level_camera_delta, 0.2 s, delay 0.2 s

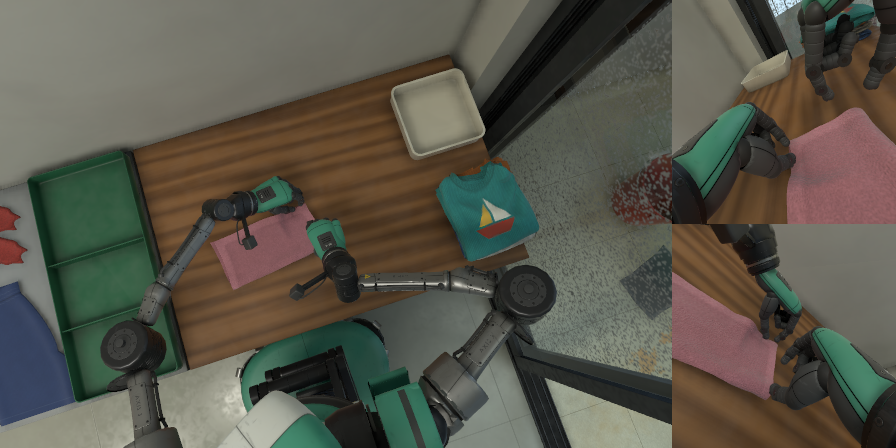R -41 1088 148, -5 99 13, -39 -14 91, 19, tips 15 23 124, 15 71 125, 6 43 74, -10 41 65, -21 39 59. L -101 1140 238, 36 93 -2, -79 30 -54, 3, tips 15 -33 125, 16 -60 125, 6 -44 75, -10 -40 66, -21 -39 60. Base. Camera 1164, 0 99 17, 100 0 0

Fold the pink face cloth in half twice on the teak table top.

R505498502499490499491t500506500i500492500m500500500r500500500l501500500 L500494499500500500502t499502500i500499500m500500500r500500500l500500500 B500500500
